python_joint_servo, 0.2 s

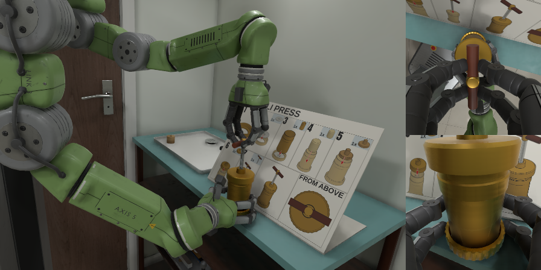R joints 3 -6 -10 74 -90 58 130, 463 -36 30, 70 69 -18, 70 -71 0, 52, tips 18 -32 146, 18 35 146, -18 42 146, -18 -39 146. L joints -31 -7 68 46 128 137 -74, 464 -36 197, 0 0 -100, 59 -80 0, 7, tips 18 10 146, 18 -12 146, -18 -12 146, -18 11 146. Torso joints 843. Base. Camera 219 -665 411, 21 93 -29, 98 -20 5
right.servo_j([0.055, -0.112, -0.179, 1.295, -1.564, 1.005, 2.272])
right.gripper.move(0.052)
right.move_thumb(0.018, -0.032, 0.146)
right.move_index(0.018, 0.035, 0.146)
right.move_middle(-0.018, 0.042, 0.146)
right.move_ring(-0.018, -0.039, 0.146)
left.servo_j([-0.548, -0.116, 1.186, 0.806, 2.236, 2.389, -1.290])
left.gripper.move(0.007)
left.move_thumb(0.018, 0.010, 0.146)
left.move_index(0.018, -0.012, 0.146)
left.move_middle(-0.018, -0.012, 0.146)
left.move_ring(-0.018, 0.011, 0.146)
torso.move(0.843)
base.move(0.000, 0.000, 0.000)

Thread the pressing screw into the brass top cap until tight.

right.servo_j([0.057, -0.108, -0.181, 1.287, -1.561, 1.014, 2.264])
right.gripper.move(0.037)
right.move_thumb(0.018, 0.001, 0.134)
right.move_index(0.017, -0.012, 0.126)
right.move_middle(-0.019, -0.008, 0.128)
right.move_ring(-0.019, 0.009, 0.128)
left.servo_j([-0.546, -0.117, 1.189, 0.807, 2.237, 2.392, -1.293])
left.gripper.move(0.000)
left.move_thumb(0.018, -0.006, 0.138)
left.move_index(0.018, 0.013, 0.133)
left.move_middle(-0.018, 0.012, 0.134)
left.move_ring(-0.018, -0.012, 0.134)
